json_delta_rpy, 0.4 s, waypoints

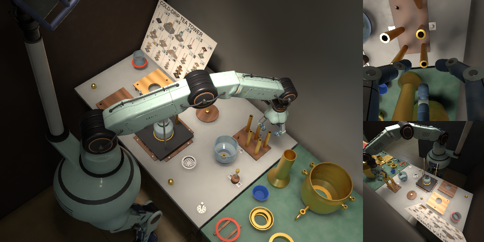R 575 -349 889, 0 0 -100, 76 -65 0, 43, tips 0 -30 147, 26 14 147, -25 15 146. Base. Camera -330 -695 2256, 40 39 -83, 70 -71 1

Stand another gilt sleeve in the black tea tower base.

{"arm": {"position": {"x": 0.8, "y": -1.1, "z": -67.9}, "rotation": {"roll": -0.1, "pitch": 0.0, "yaw": 0.0}, "grip": 0.12, "thumb": {"thumb_x": 0.0, "thumb_y": 13.8, "thumb_z": 0.1}, "index": {"index_x": -12.1, "index_y": -6.5, "index_z": 0.2}, "middle": {"middle_x": 11.1, "middle_y": -6.6, "middle_z": 0.1}}}
